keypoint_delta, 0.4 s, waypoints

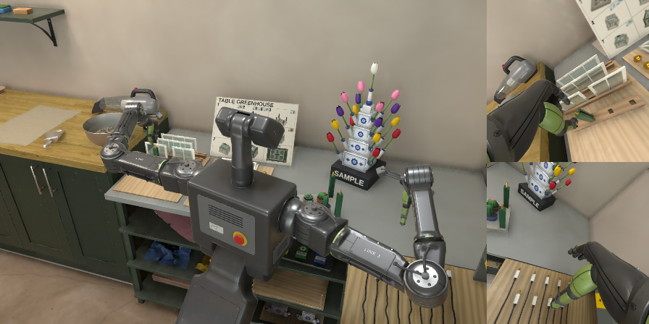R 510 809 997, 0 100 0, 54 0 84, 96, tips 15 -12 123, 21 106 124, 4 106 125, -13 107 122, -28 104 102. L -421 888 1626, 1 100 0, -21 0 -98, 19, tips 15 -23 124, 15 -70 125, 6 -44 74, -10 -40 66, -22 -39 60. Base. Camera 1065, -1 53 85, 100 1 0

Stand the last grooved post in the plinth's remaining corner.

R500500500500500500500501500 L502549500499499505496499496t500500500i500500501m500500499r500500499l500500500 B500500500
